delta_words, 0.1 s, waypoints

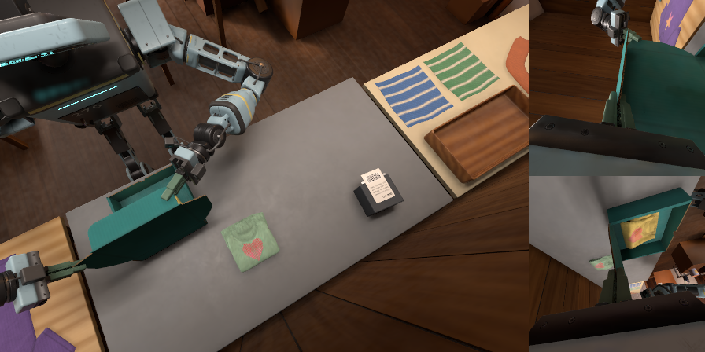R -442 691 6, 56 77 31, -49 0 87, 3. L -231 650 175, -44 -8 -90, 7 99 -13, 3. Base. Camera 956, 2 94 34, 100 -2 0

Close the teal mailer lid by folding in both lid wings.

R right 0 tipaway 0 open 2 L right 1 down 9 near 1 tipnear 15 cw 1 tipright 8 open 2 B500500500
